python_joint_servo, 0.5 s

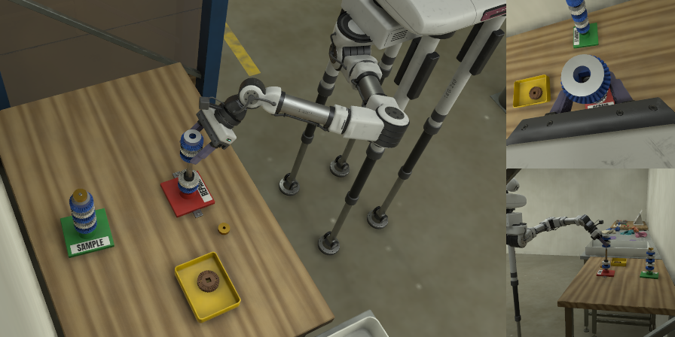R joints -73 102 79 111 105 61 -45, 827 118 215, 71 -2 -71, -3 -100 0, 57. Torso joints 571. Camera 1291 928 1457, -38 -45 -81, -86 49 14
arm.servo_j([-1.280, 1.777, 1.385, 1.946, 1.833, 1.061, -0.784])
arm.gripper.move(0.057)
torso.move(0.571)

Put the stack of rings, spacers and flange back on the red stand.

arm.servo_j([-1.283, 1.725, 1.454, 1.979, 1.927, 1.026, -0.825])
arm.gripper.move(0.051)
